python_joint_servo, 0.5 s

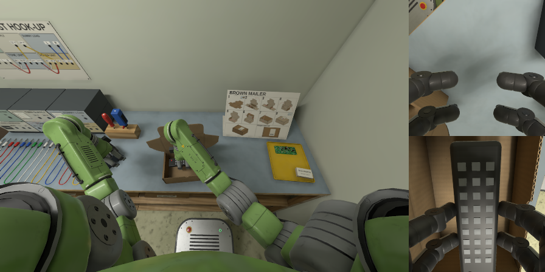R joints -42 -5 66 48 127 139 -18, 416 110 121, 0 1 -100, -99 -13 0, 38, tips 18 -26 146, 18 27 146, -18 27 146, -18 -27 146. L joints 41 -25 89 52 125 155 -50, 400 417 180, 10 -13 -99, 62 78 -4, 34, tips 18 25 131, 18 -25 131, -18 -25 130, -18 25 130. Torso joints 791. Base. Camera 106 3 777, 58 1 -81, 2 -100 0
right.servo_j([-0.738, -0.085, 1.149, 0.833, 2.225, 2.418, -0.309])
right.gripper.move(0.038)
right.move_thumb(0.018, -0.026, 0.146)
right.move_index(0.018, 0.027, 0.146)
right.move_middle(-0.018, 0.027, 0.146)
right.move_ring(-0.018, -0.027, 0.146)
left.servo_j([0.709, -0.443, 1.549, 0.903, 2.180, 2.697, -0.874])
left.gripper.move(0.034)
left.move_thumb(0.018, 0.025, 0.131)
left.move_index(0.018, -0.025, 0.131)
left.move_middle(-0.018, -0.025, 0.130)
left.move_ring(-0.018, 0.025, 0.130)
torso.move(0.791)
base.move(0.000, 0.000, 0.000)

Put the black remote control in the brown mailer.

right.servo_j([-0.739, -0.040, 0.899, 0.891, 2.389, 2.169, -0.135])
right.gripper.move(0.023)
right.move_thumb(0.018, -0.006, 0.139)
right.move_index(0.018, -0.002, 0.135)
right.move_middle(-0.018, -0.003, 0.134)
right.move_ring(-0.018, 0.002, 0.135)
left.gripper.move(0.035)
left.move_ring(-0.018, 0.025, 0.131)
